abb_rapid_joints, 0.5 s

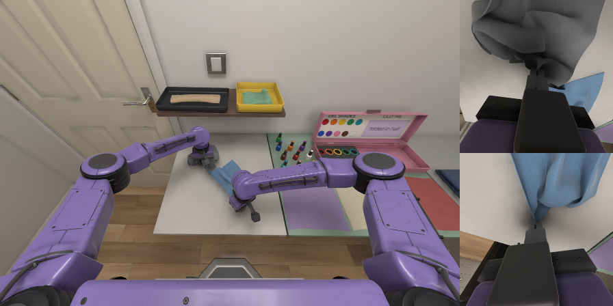R joints 85 29 69 115 -80 -84 79, 369 -49 29, 1 0 -100, 57 -82 0, 2. L joints 81 21 77 63 -64 -85 77, 599 125 23, -1 -1 -100, 17 -98 1, 3. Torso joints 748. Base. Head 0 50. Camera 127 0 679, 64 0 -77, 0 -100 0
T_ROB_R: MoveAbsJ [85.3,29.3,69.4,115.5,-80.3,-84.5,78.8], vmax, fine, tool0;
T_ROB_R: g_MoveTo 2.0;
T_ROB_L: MoveAbsJ [81.5,20.8,76.8,62.7,-64.2,-85.3,77.3], vmax, fine, tool0;
T_ROB_L: g_MoveTo 2.6;
Set_torso [747.8];
Set_base [0.0,0.0,0.0];
Set_head [-0.1,49.9];

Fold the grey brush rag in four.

T_ROB_R: MoveAbsJ [85.3,29.3,69.3,115.7,-80.0,-84.6,78.9], vmax, fine, tool0;
T_ROB_R: g_MoveTo 2.5;
T_ROB_L: MoveAbsJ [81.5,20.9,76.8,61.4,-64.4,-85.3,75.9], vmax, fine, tool0;
T_ROB_L: g_MoveTo 1.5;
Set_base [0.2,0.0,0.0];
